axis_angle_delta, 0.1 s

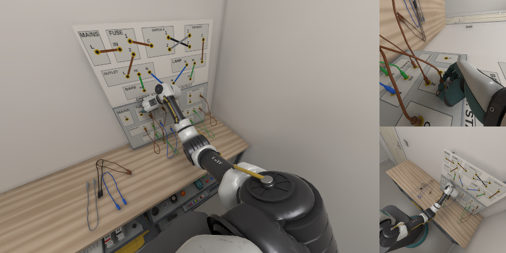R 704 -253 299, 73 -6 -68, 9 100 0, 0, tips 21 36 106, 18 57 109, 6 45 63, -10 43 56, -22 42 51. Base. Head -39 43. Camera 57 -55 750, 57 -45 -68, -62 -78 0

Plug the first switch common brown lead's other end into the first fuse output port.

position: -0.8 0.1 -0.1; rotation: 0.56 0.82 -0.05 0.3; gripper: 0.5; thumb: 0.0 -0.5 0.1; index: -0.1 0.4 0.0; middle: 0.0 0.0 0.0; ring: 0.0 0.0 0.0; little: 0.0 0.1 -0.1
base: 0.0 0.0 0.0
